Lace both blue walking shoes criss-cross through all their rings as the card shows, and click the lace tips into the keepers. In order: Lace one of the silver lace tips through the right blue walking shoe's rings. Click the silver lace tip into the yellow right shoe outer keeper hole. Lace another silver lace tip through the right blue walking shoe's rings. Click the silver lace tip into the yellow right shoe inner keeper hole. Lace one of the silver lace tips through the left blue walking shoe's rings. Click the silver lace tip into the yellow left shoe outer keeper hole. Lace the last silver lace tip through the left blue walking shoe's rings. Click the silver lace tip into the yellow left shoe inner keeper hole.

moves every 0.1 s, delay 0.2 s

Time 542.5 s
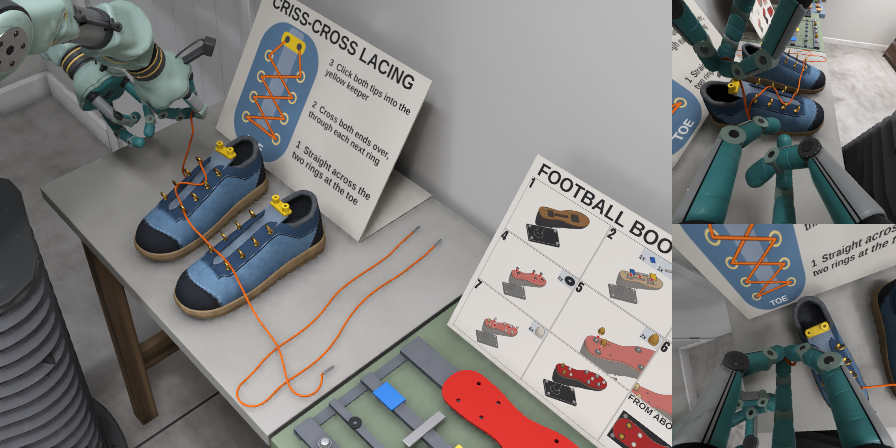C544 R436700529530586540489545412000t500493645i507505646m494503644e396614447 L412711526564547439462450422021t500472600i512493646m488493646e314688598

R506502497497522510500e518518507 Lt500499501
R506503498498522510500e519519507 Lt500500501
R506502498498522510500e520520507 Lt500500501
R505503498497522509500e520522508
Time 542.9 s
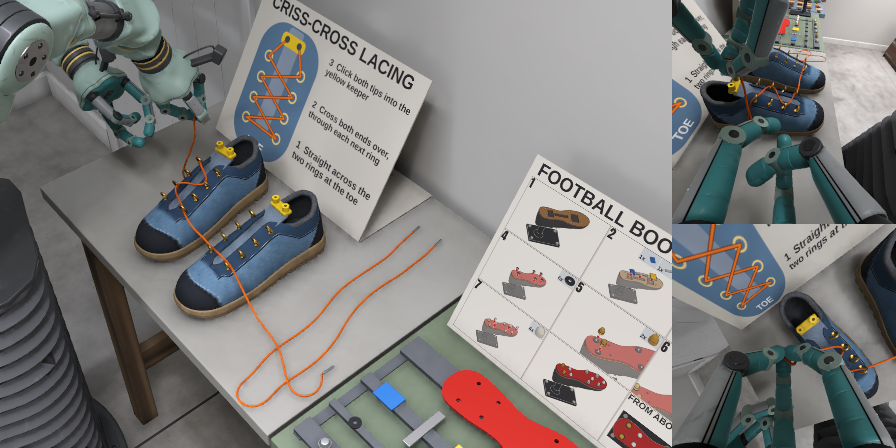C544 R438701528529591530462539416000t500493645i507505646m494503644e401618449 L412711527564547439462450422021t500472601i512493646m488493646e314688598

R506503498497522509500e520524509 Lt500500498
R506503498497522510500e519526510
R506503498497522510500e519527510
R506503498497522510500e517528512
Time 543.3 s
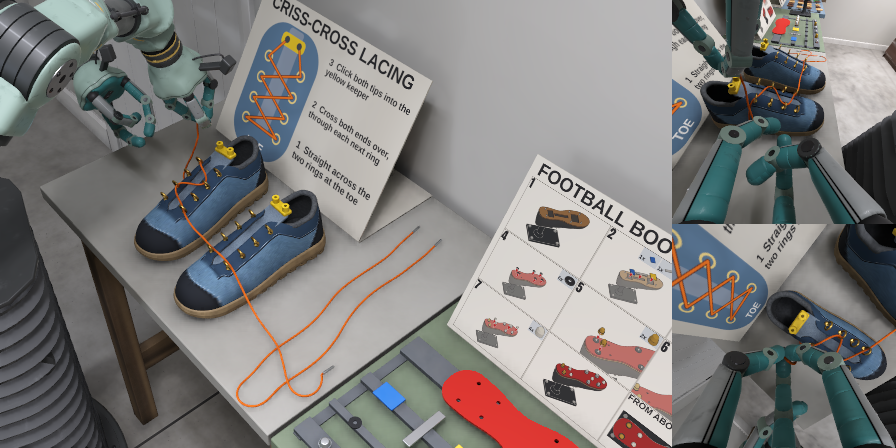C544 R440702528525595520438531428000t500493645i507505646m494503644e407624451 L412711527564547439462450422021t500472602i512493646m488493646e314688598

R506503498497522510500e514528514 Lt500500501
R506504499497522510500e511528515
R505504499496521510500e509529517 Lt500500502
R506504499496521510500e508530518
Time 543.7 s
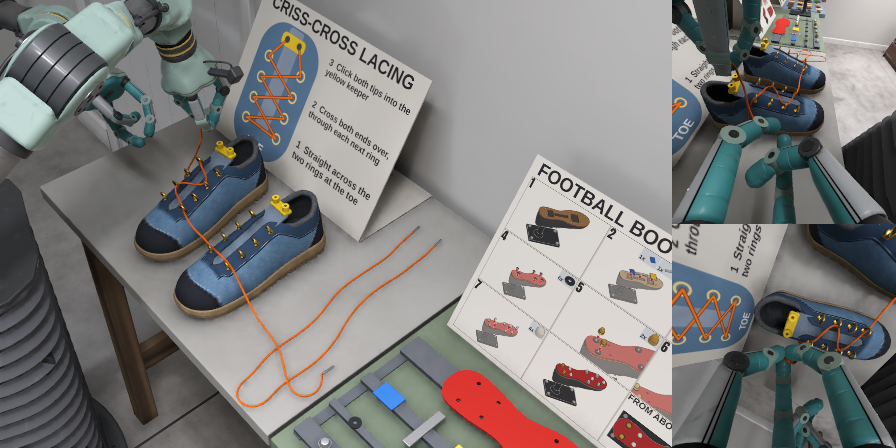C544 R442703527519597512421522443000t500493645i507505646m494503644e413632453 L412711527564547439462450422021t500472600i512493646m488493646e314688598

R506504499496520510500e505530520
R505504499496519510500e501529520
R504503499497516508500e500525517 Lt500500498
R502502498498511505500e501520513
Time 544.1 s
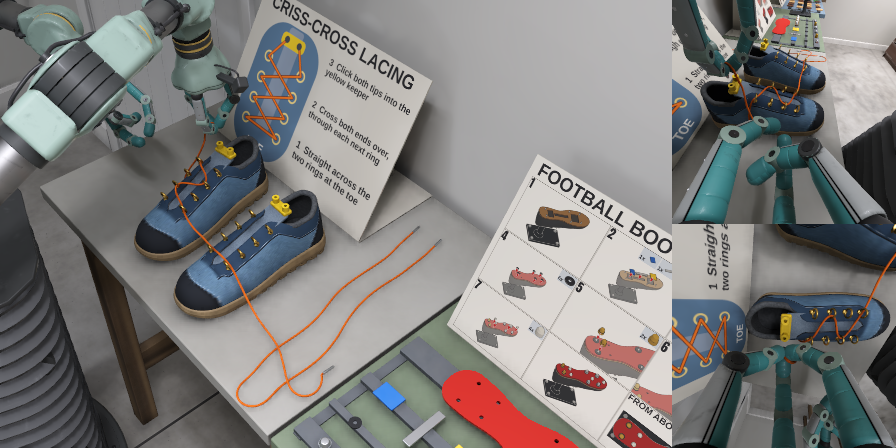C544 R444705527508600504406508467000t500493645i507505646m494503644e416641458 L412711527564547439462450422021t500472602i512493646m488493646e314688598

R500500498499506503500
hold
hold
R499499498 Lt500500501
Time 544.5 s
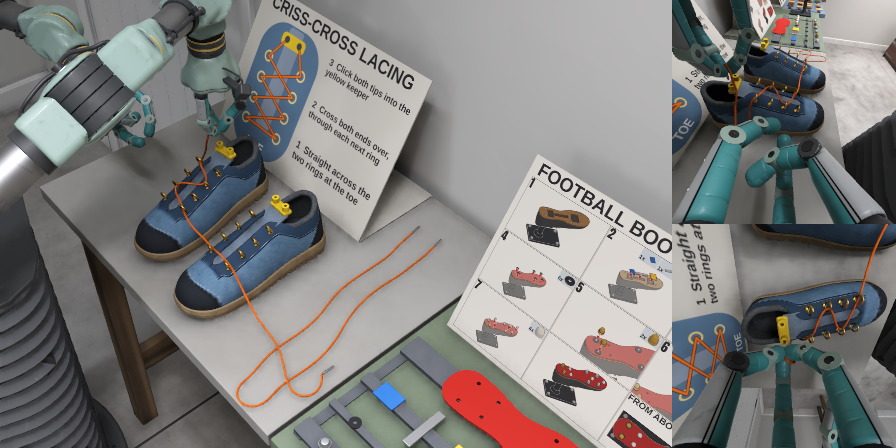C544 R445707527500600500402500481000t500493645i507505646m494502644e416647462 L412711527564547439462450422021t500472600i512493646m488493646e314688598

Lt500500502
hold
hold
hold
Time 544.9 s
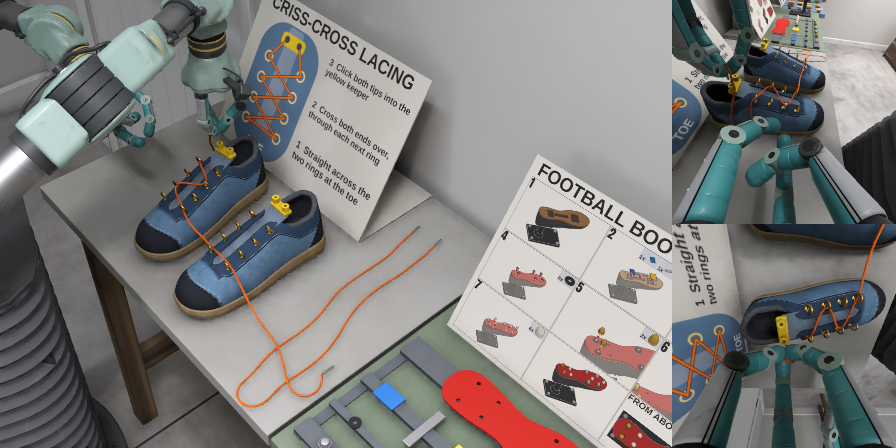C544 R445706527500600500402500481000t500493645i507505646m494502644e416647462 L412711527564547439462450422021t500472601i512493646m488493646e314688598

Lt500500498
R499499497
hold
R499499497500501500500
hold
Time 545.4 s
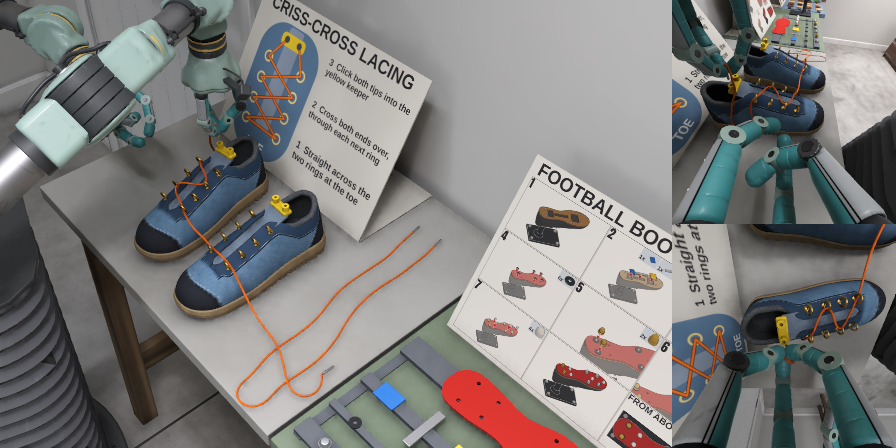C544 R445707527500600500402500481000t500493645i507504646m494502644e416647462 L412711527564547439462450422021t500472600i512493646m488493646e314688598

Lt500500501
Lt500500502
Lt500500502
hold
R499500498500500499500
